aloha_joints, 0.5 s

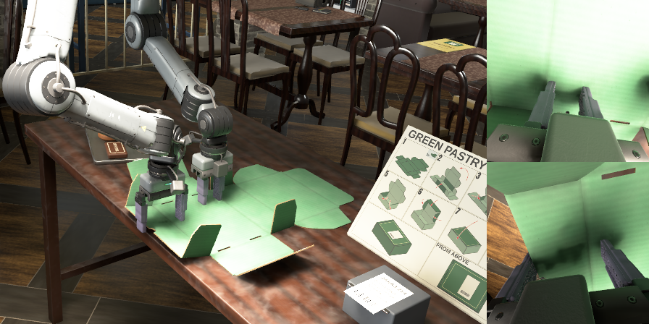R joints -6 33 -52 96 -31 -61 -48, 194 -156 799, 0 0 -100, 72 69 0, 94. L joints -1 1 -46 73 1 -72 -2, 288 -7 795, 0 0 -100, -73 -69 0, 37. Torso joints 644. Base. Camera 441 -1364 1545, -5 90 -43, 99 10 9
[-0.022, 0.016, -0.798, 1.276, 0.022, -1.250, -0.035, 0.40, -0.112, 0.578, -0.903, 1.668, -0.536, -1.072, -0.844, 1.00, 0.644, 0.000, 0.000, 0.000]

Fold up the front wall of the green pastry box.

[-0.018, 0.011, -0.804, 1.245, 0.025, -1.226, -0.032, 0.40, -0.141, 0.509, -0.757, 1.742, -0.748, -1.179, -0.769, 0.70, 0.643, 0.000, 0.000, 0.000]
